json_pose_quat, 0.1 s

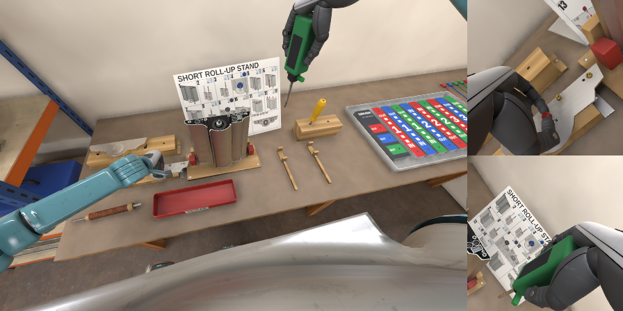R 471 -253 427, 0 0 -100, 95 31 0, 36, tips 15 20 124, 24 71 125, 6 71 125. L 491 175 37, 1 0 -100, -100 4 -1, 1, tips 17 -35 106, 19 -56 108, 7 -45 63. Base. Camera 119 -17 623, 53 -13 -84, -24 -97 0
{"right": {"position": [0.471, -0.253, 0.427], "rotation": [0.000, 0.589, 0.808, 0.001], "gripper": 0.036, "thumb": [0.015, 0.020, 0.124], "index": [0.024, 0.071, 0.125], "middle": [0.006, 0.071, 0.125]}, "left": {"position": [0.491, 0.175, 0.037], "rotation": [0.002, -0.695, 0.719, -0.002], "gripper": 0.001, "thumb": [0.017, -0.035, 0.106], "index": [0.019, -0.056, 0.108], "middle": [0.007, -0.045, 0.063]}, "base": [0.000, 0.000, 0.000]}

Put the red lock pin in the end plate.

{"right": {"position": [0.470, -0.253, 0.428], "gripper": 0.021, "thumb": [0.018, 0.051, 0.115], "index": [0.022, 0.054, 0.120], "middle": [0.006, 0.056, 0.120]}, "left": {"position": [0.491, 0.175, 0.035], "rotation": [0.002, -0.694, 0.720, -0.002], "gripper": 0.000, "thumb": [0.018, -0.044, 0.102], "index": [0.021, -0.047, 0.103]}}
